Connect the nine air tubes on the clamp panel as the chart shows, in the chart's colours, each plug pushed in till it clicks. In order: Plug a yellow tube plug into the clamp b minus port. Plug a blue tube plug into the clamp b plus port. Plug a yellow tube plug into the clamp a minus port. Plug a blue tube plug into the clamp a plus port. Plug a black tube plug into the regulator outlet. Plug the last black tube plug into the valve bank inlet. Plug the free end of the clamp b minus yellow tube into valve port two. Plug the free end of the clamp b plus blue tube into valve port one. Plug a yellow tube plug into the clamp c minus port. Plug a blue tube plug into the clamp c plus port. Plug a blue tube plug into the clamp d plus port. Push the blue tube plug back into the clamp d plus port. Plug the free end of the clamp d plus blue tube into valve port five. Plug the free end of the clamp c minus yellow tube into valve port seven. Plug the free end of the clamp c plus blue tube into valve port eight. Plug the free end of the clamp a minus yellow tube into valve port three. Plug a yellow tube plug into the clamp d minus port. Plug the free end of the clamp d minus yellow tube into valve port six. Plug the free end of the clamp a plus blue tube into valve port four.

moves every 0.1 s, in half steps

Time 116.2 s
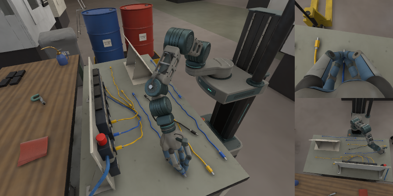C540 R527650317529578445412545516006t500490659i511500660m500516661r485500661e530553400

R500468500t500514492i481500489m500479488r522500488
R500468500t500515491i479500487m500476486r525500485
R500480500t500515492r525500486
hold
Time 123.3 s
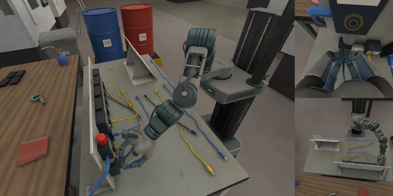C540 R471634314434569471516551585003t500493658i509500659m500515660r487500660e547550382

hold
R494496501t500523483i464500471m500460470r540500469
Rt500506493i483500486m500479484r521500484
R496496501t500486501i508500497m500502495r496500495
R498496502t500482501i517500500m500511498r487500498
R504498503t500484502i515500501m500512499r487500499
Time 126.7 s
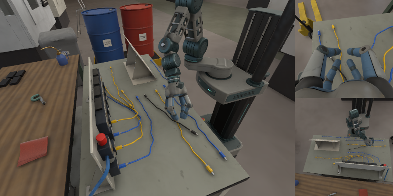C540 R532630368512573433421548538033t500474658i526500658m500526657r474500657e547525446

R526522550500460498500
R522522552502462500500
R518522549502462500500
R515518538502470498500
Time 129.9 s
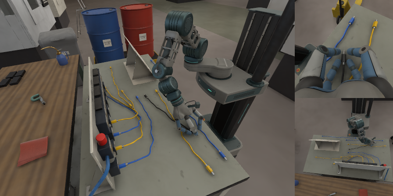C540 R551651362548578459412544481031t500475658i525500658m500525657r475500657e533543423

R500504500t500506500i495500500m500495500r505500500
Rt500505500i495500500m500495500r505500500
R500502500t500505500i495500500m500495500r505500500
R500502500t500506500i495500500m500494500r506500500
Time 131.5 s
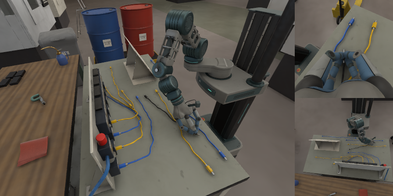C540 R551650362548578459412544482006t500492658i511500659m500518661r482500661e534542424

R500472500
R500468500r522500489
R500474500
R500486500
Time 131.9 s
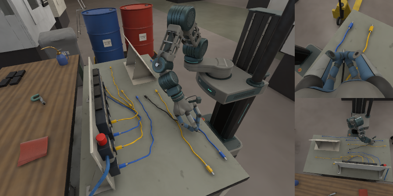C540 R551644362547578459412544482006t500492658i511500659m500517661r482500661e536538426

hold
hold
hold
R508492473500512500500t500517490i474500484m500468481r532500481
R516484444500524500500t500525483i463500472m500457469r543500469
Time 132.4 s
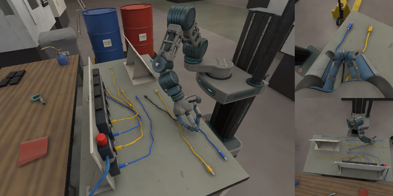C540 R551643360546578458412544484005t500493658i510500659m500517661r483500661e537538426

R525478421500532500500t500527480i459500467m500453464r547500464
R526474414500536500500t500526481r546500465
R527472410500538500500
R528472408500540500500t500526482m500458467
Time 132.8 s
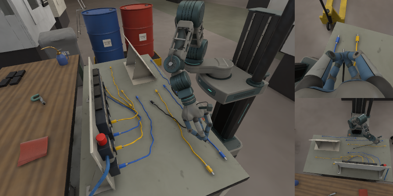C540 R556638343535578448411545507000t500495657i510500659m500513660r486500660e545533419

R525472409500540502500
R524470413500540502500
R516468424498540502500m500457466
R505466440498540502500
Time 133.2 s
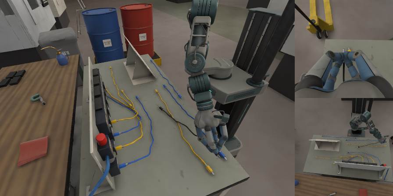C540 R560632325519578440416545532000t500495657i510500659m500513660r486500660e555530412

R485462466500540502500r543500466
R468456489502540502500
R454454505502540500500
R448456512500540500500
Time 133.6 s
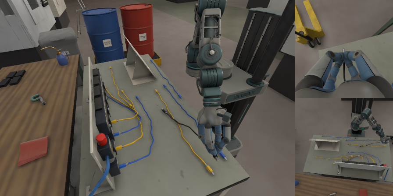C540 R554624321502578438429544554000t500495657i510500659m500513660r486500660e561526415

R443458510500540502500
R441460508502538502500
R438460505502538500500
R434462503502538500500
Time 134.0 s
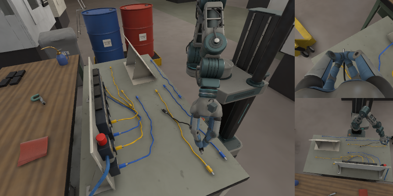C540 R541615322484579440446544572000t500495657i510500659m500513660r486500660e563523420

R430466502502540500500e498502500
R428470501502540500500m500457466
R424472500502540500500
R423472498502538500500
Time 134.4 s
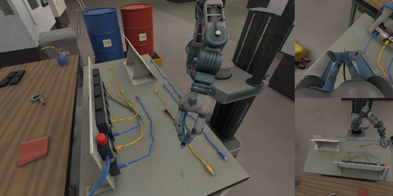C540 R526608323468579448469543585000t500495657i510500659m500513660r486500660e562524418

R421476496502538500500
R415478494500540500500
R414482492500540500500
R410482489502538500500
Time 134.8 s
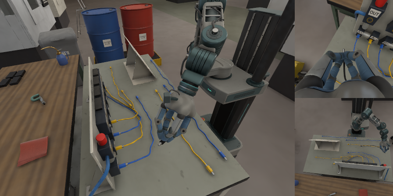C540 R510604322457580458491543590000t500495657i510500659m500513660r486500660e560526411

R406484489502538500500
R404486488500538500500
R403488486500538500500
R407490487500536500500
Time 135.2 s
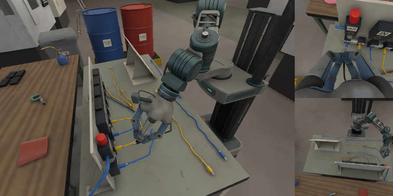C540 R487601320448581474520542589000t500495657i510500659m500513660r486500660e555532397

R435504488500526500500
R462514494500514502500
R482512498
R490508500500502502500
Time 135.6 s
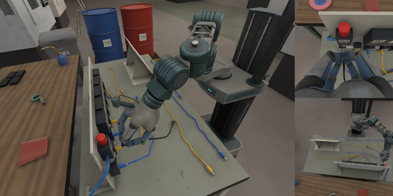C540 R477602319445581481532541585000t500495657i510500659m500513660r486500660e551538389

R496504499500502502500
R498502498
hold
hold
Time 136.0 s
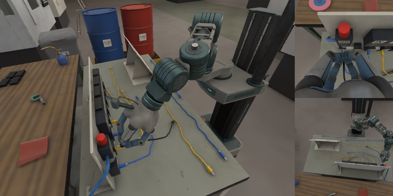C540 R477603318444581481532542585000t500495657i510500659m500514660r486500660e551539388

hold
hold
R488500499500502498500
R478500497
